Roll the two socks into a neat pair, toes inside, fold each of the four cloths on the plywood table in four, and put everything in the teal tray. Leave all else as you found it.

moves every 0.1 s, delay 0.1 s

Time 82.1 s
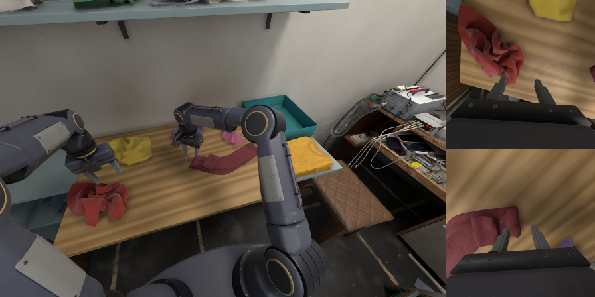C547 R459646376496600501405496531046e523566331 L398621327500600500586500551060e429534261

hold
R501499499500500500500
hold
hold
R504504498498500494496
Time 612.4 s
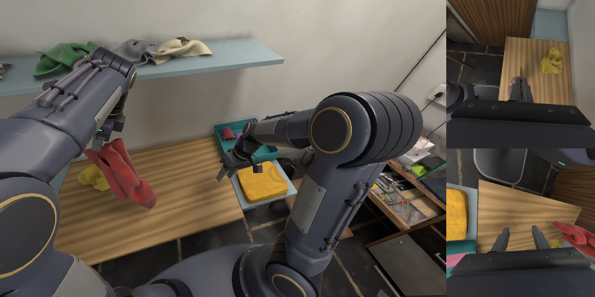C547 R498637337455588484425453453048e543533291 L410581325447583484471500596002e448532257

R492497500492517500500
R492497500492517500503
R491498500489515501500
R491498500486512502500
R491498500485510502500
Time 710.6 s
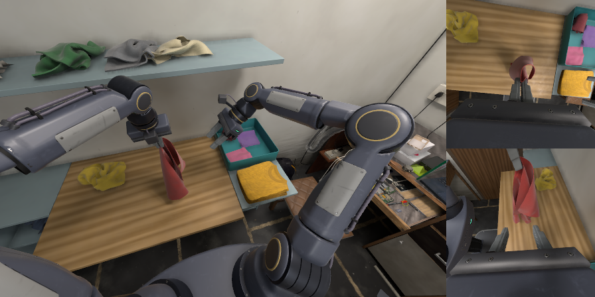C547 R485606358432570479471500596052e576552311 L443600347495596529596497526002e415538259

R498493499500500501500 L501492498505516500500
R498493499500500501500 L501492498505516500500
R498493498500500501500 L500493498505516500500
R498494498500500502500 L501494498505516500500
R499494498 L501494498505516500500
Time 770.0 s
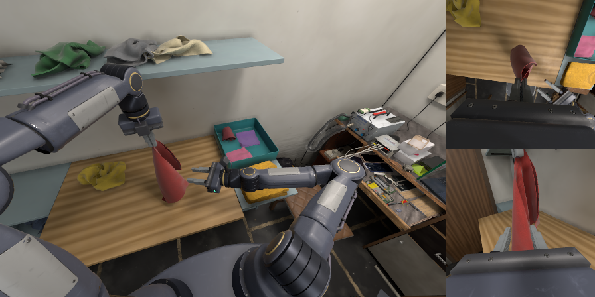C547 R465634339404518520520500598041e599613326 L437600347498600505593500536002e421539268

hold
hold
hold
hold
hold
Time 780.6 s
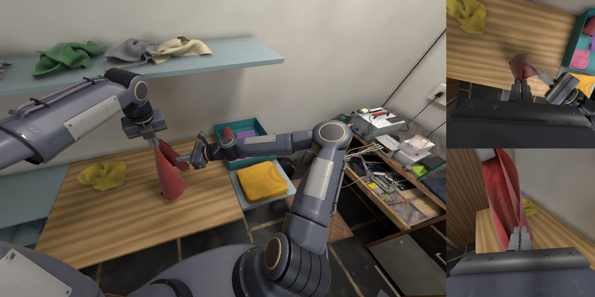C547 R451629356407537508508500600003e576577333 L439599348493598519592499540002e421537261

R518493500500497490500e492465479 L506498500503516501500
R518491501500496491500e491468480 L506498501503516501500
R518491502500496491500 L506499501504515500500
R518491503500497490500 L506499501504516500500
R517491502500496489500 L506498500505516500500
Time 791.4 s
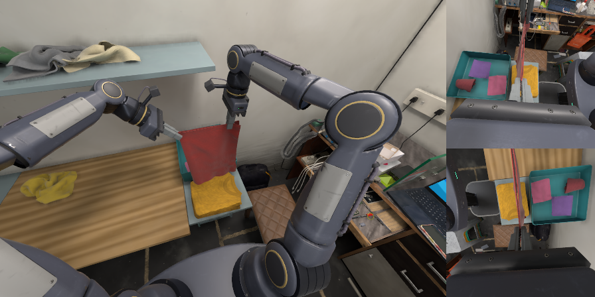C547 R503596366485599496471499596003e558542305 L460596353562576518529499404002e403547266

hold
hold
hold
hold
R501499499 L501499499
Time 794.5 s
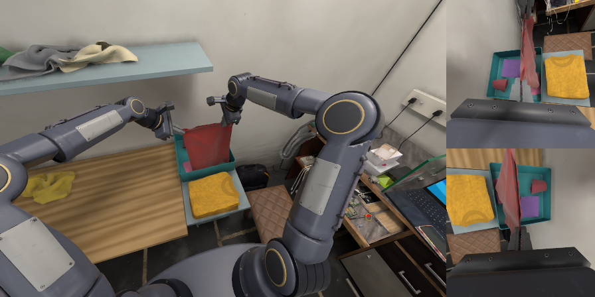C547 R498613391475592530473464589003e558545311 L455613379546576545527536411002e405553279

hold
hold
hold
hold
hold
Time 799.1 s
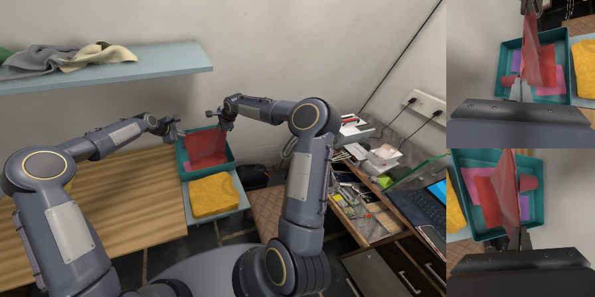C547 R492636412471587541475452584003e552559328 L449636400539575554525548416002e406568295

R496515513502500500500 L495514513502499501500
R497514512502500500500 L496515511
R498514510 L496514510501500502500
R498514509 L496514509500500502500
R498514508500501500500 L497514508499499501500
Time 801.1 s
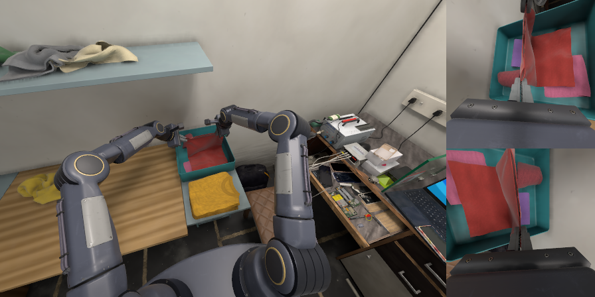C547 R488656423471587540474453584003e546575339 L445656411536577553525547415002e410585306

R502520497497500499500 L500520496497499501500
R503521494496500499500 L501521492496499500500
R504520491496500498500 L502520489495499500500
R505519489496500498500 L502519487495499500500
R505516488496500499500 L502516487495499500500
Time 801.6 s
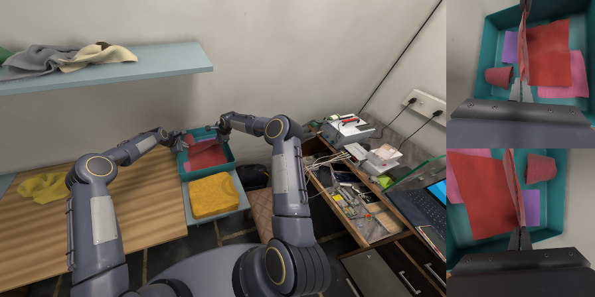C547 R489668421473590534474459587003e544581342 L446668408535580548526541413002e411590308

R505515488496500499500 L503515487495500500500
R505513488496500498500 L503513487496500500500
R505512488496500498500 L502512486496499500500
R505511487496501499500 L502511485496499500500
R506512485496501499500 L503511484495500500500
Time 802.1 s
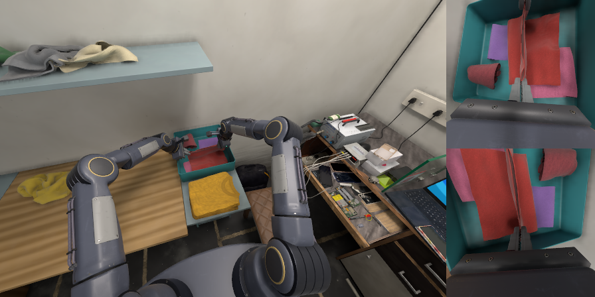C547 R491675416475593527473466590003e545583343 L448675402535583542527534410002e411591309

R506512483495500498500 L504512482495500500500
R507513482495500498500 L504513480494499500500
R507514480494500498500e504505501 L504513479494499500500
R507512480494500498500e504504501 L504512479494500500500
R505507486e502502501 L502507485496500500500
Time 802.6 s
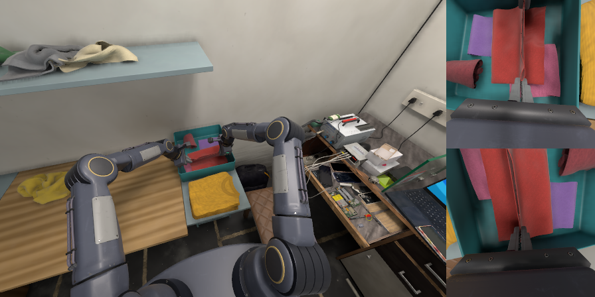C547 R494683406477596518472476593003e547584343 L451683392536587534528524407002e411590308

Re500501501
R502500498
hold
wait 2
R502499499500500499510 L499499498500500500510
R502499497500500499508 L499500497500500500509
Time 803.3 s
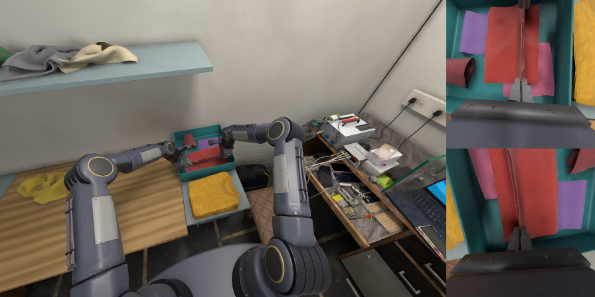C547 R494684405478596517472477593003e547584343 L452684390536587532528523407002e411590308

R502500495500501499519 L500500495500500501520
R503500494 L500500493
R501499493500500500500 L502499492500500500500
R502497493 L500497493
R503494494 L498494494
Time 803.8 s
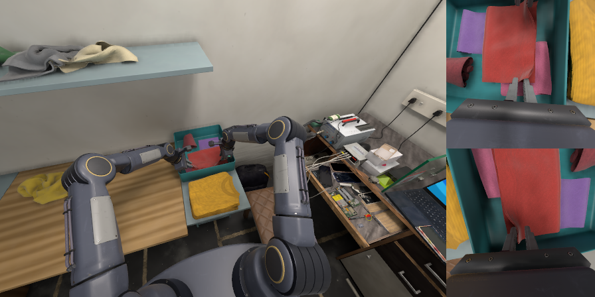C547 R495685403479596517472478593022e548582342 L452685388536588532528523407018e410588307

R503489494 L496490493
R503486495 L494487493
R503483494 L495485493
R504482493500500500503 L496483493
R504479492 L499481491
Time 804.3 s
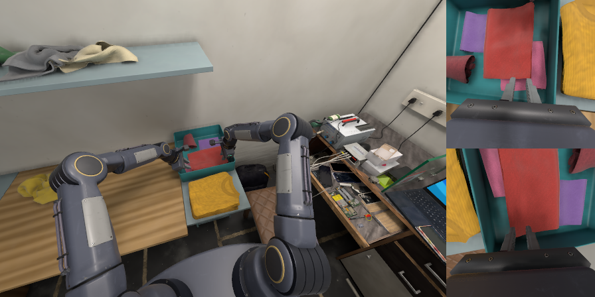C547 R497678400479596517472477593022e550576339 L450679385536588532528523407022e408582304

R504478489500500500504 L501479489500500500504
R504475486 L503476486
R504472484e510482487 L504472484500500500506
R504470482 L506469482
R505470482 L507469482
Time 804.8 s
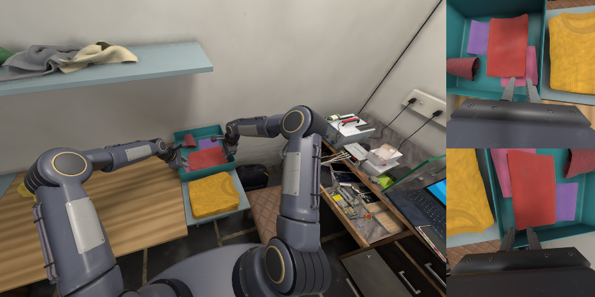C547 R499667395479596517472477593026e553567334 L450668380536588532528523407026e407573299

R502480488 L504480488
R501492495500500500503 L501492495
hold
R500500500
hold
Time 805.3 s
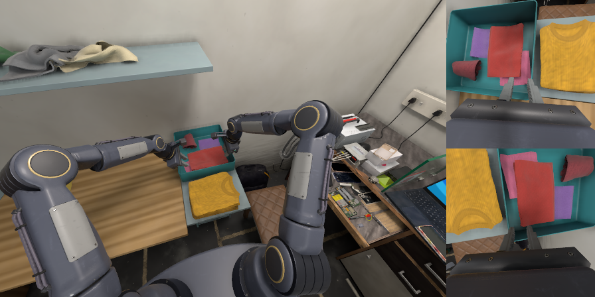C547 R500659390479596517472477593026e556561329 L452660375536588532528523407028e407566294

hold
hold
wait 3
B500505500
B500513500
B500524499
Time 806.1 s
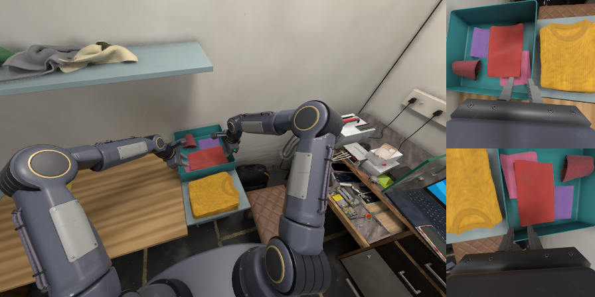C547 R500659390478596517472477593029e555561329 L452660375536588532528523407028e407566294

B500533499
B500541499
B500549500
B500556499
B500561499
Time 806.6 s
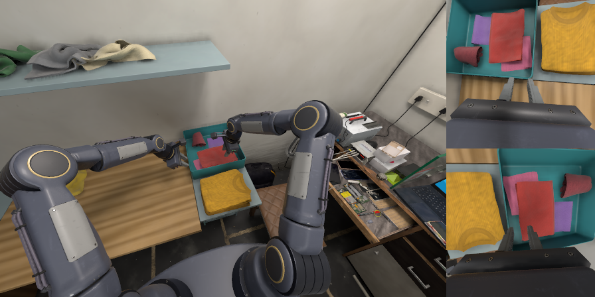C547 R500659390478596517472477593029e555561329 L452660375536588532528523407028e406566294

B500565499
B500569499
B500571499
B500572499
B500571499
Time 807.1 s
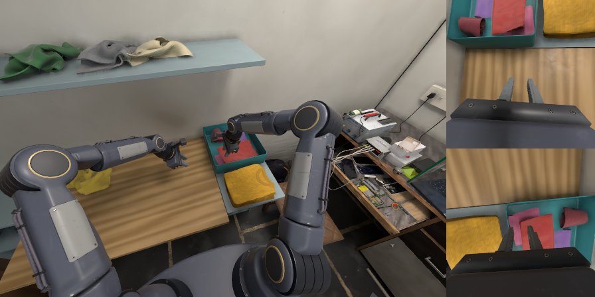C547 R500659390479596517472477593029e552561328 L452660375536588532528523407028e403566293

B500569499
B500564499
B500558499
B500553499
B500547499
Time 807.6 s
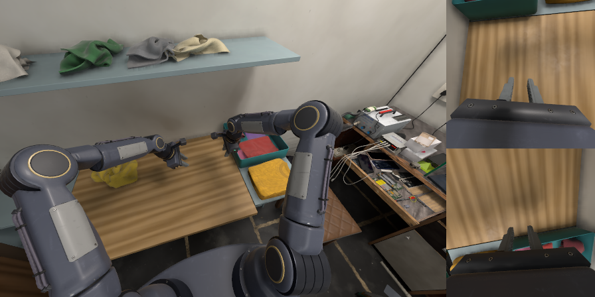C547 R501659390479596517472477593029e554561328 L452660375536588532528523407028e405566293

B500538499
B500529500
B500520500
B500511500
hold
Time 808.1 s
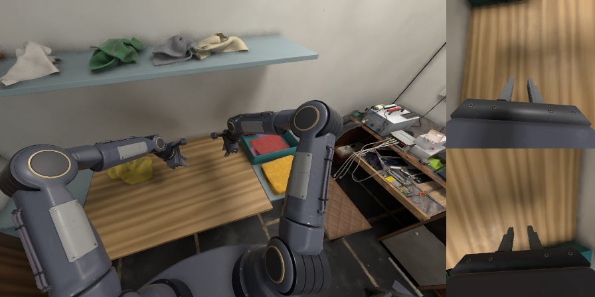C547 R501659390479596517472477593029e557561329 L452660375536587532528523407028e408566294

hold
hold
hold
hold
L485498500496496501500
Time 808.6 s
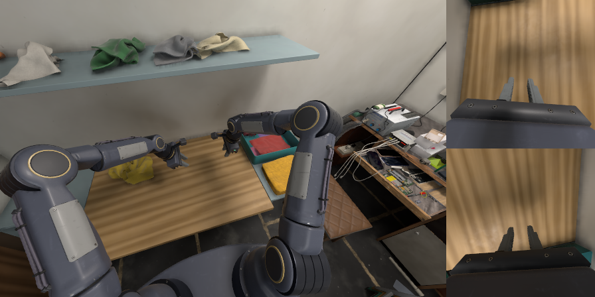C547 R500659390479596517472477593029e556561329 L452660375536588532528523407028e407566294

L470498500492491503504
L463498501490489503500
L463498500490490503506
L460499500490489503500
L461499500490489504500
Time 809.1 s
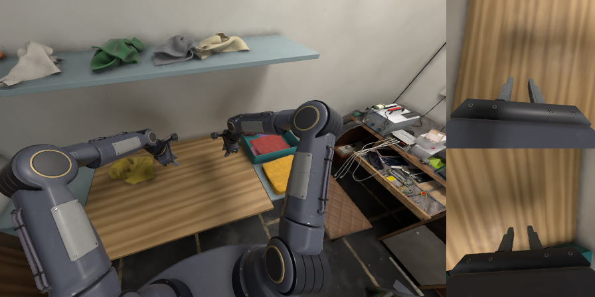C547 R500659390479596517472477593029e556561329 L438659375529593525540512409034e407566294

L460499500490489504500
L461500499491490503503
L459503499493489504500
L457507498494487505500
L456512498495486505500
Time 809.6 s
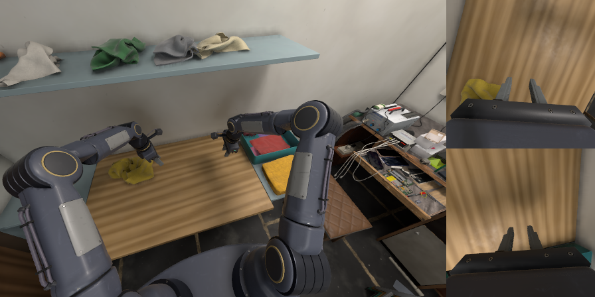C547 R500659390479596517472477593029e556561329 L417660375519597513557500418037e406570296

L456516498496487505503
L455521498496487505500
L457522497497488505500
L472515497498492503500
L491504499
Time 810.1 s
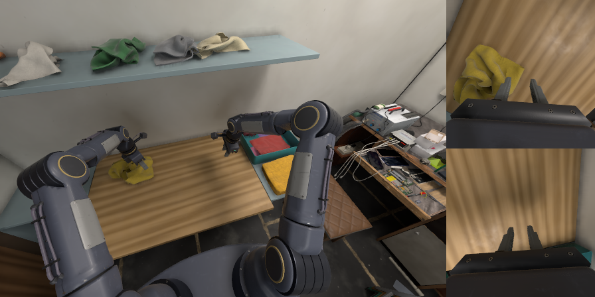C547 R501659390479596517472477593029e556561329 L392670374507599508576500435040e403579299

hold
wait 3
L501499499
hold
hold
L501499499
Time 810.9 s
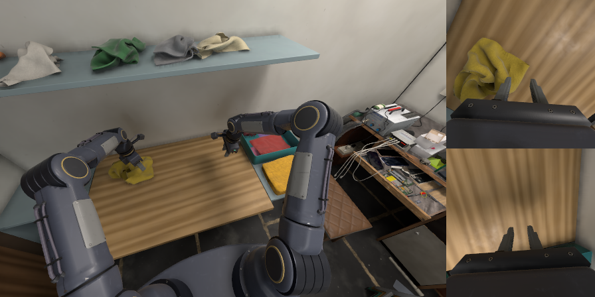C547 R500659390479596517472477593029e556561329 L391670374507599508577500436040e403579300

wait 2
L499502502501493500500
L499505505502487500500
L499507506502484499500
L499508506502483499497
L499508505503483499500
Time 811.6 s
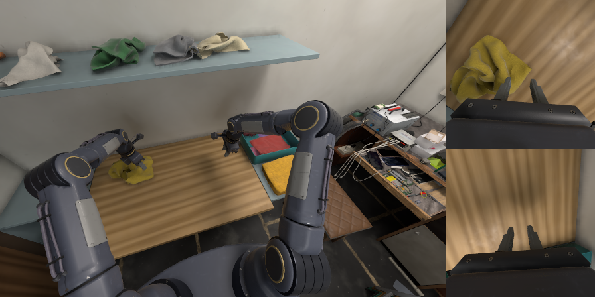C547 R500659390479596517472477593029e556561329 L391672376506599511586501448040e403580300

L499509505503484499500
L499509504503485499500
L500510503502484500500
L500510502502484500500
L500510501502484499500
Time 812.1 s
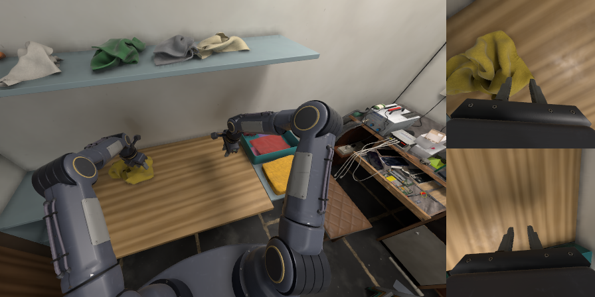C547 R501659390479596517472477593029e556561329 L390678379503599517597501476037e405582302

L499510500503484499500
L500511500503485499500
L500511499502490500500
L500512499
L500513498500500500500
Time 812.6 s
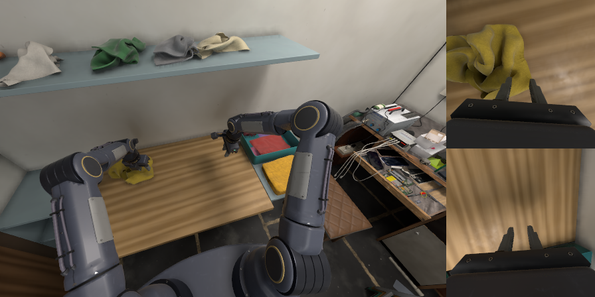C547 R500659390479596517472477593029e556561329 L390684380499598521600500503037e407583304

L500514498
L500513498
L501513497
L500508498
hold
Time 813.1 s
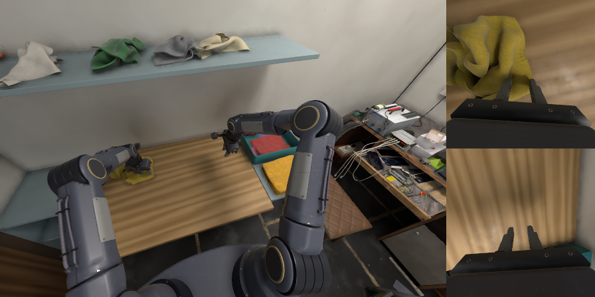C547 R500659390479596517472477593029e556561329 L390691379499598521600500503037e406587305

L500499499500500500497
L500499499500500500496
L500499499500500500508
hold
hold
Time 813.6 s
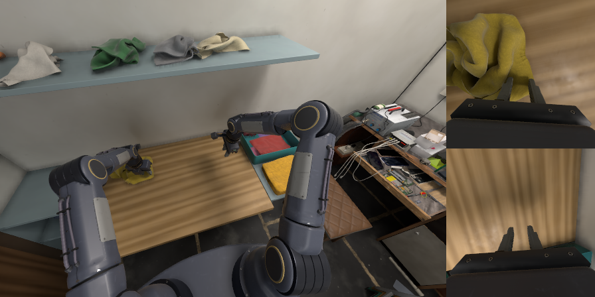C547 R500659390479596517472477593029e556561329 L390692379499598521600500503033e406588305

hold
hold
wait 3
L501501499
hold
L500502499
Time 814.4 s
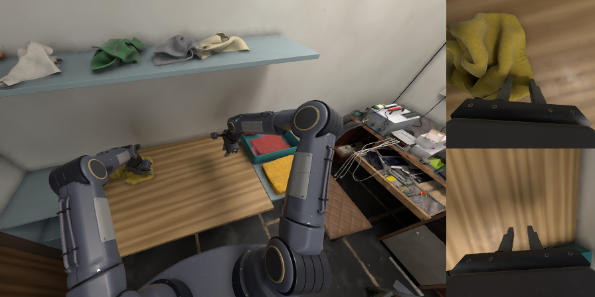C547 R500659390479596517472477593029e556561329 L390692379499598521600500503035e406588306

L500501499
L500502499
hold
L500501499
L500501499
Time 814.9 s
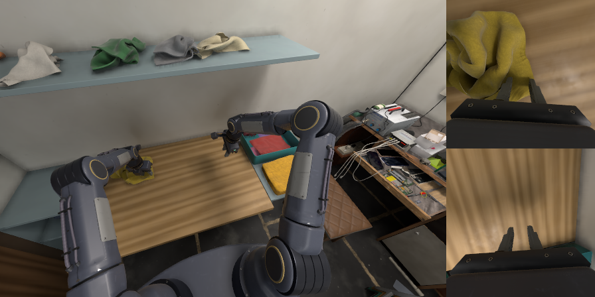C547 R500659390479596517472477593029e556561329 L390694379499598521600500503035e406589306

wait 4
L501501499
hold
L500501499
hold
hold
hold
L500502499500500500492
hold
hold
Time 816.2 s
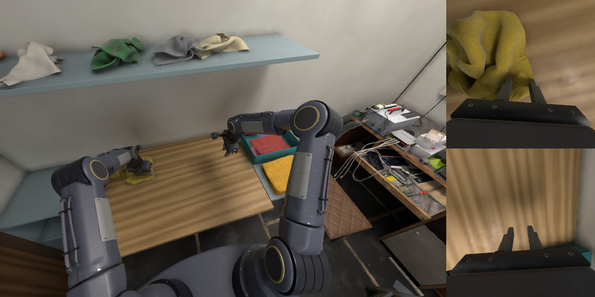C547 R500659390479596517472477593029e556561329 L390694379500598521600500503035e406590306

L500501499
hold
hold
L500501499500500500493
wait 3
L500502499500500501492
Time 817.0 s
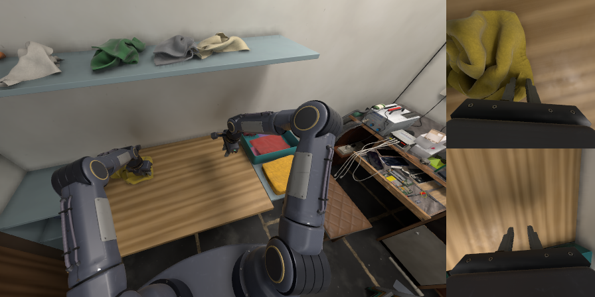C547 R500659390479596517472477593029e556561329 L390694379500598521600499503021e406590306

hold
L501501498
hold
L500502499500500500495
hold
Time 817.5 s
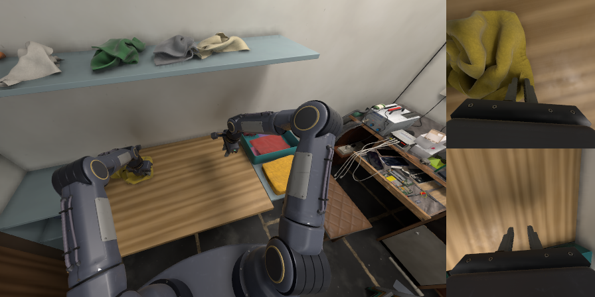C547 R500659390479596517472477593029e556561329 L390694379499598521600500503008e406590306

L500501498
hold
L500502499500500500495
hold
hold
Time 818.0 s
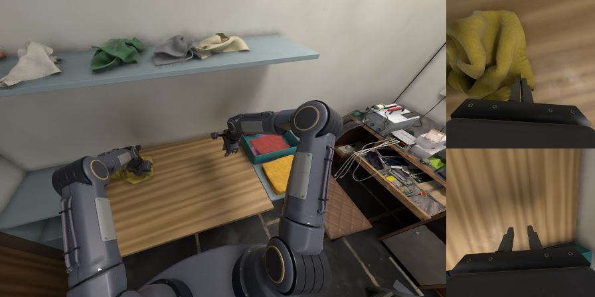C547 R500659390479596517472477593029e556561329 L390694379499598521600500503002e406590306

hold
L500501498
hold
hold
hold
L500502499
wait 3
R498499496499500503500 L502485496503502500500
R496498492498501506500 L503469493506505500500
R496497489498501507500 L505459492508506500500
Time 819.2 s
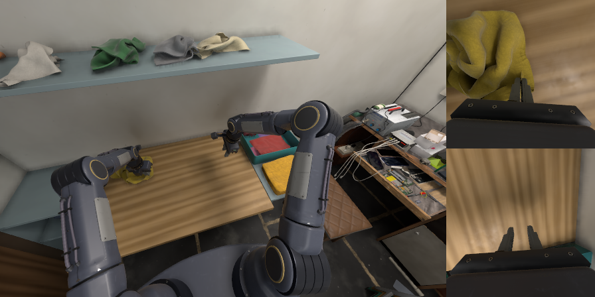C547 R500659389476596516473478594029e558561328 L390691378500597523600500501002e405583303

R495497488498501507503 L506461491507507499500
R495498487497501509500 L507463491507509499500
R494498487497501510505 L508463489508511498500
R494497486497501511500 L510464487508511498500
R493497484496501511500 L511464486508511498500
